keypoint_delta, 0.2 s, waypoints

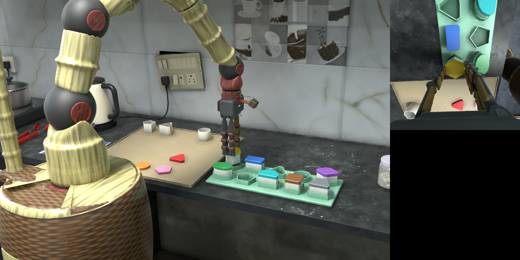R 100 619 1468, 0 100 0, -48 0 -88, 51. Camera 709, -2 35 94, 100 5 0

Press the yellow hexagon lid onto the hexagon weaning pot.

R500511500495501492504501508
